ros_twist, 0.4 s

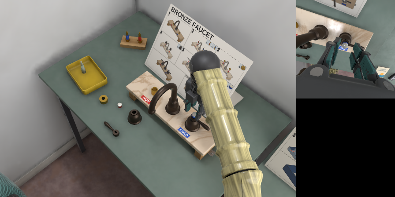R 605 -534 191, 0 0 -100, -50 -87 0, 36. Camera -14 -563 1129, 54 18 -82, 29 -96 -1

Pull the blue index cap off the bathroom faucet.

twist: {linear: {x: 0.002, y: 0.004, z: -0.054}, angular: {x: 0.00, y: 0.00, z: 0.00}}
gripper: {position: 0.036}
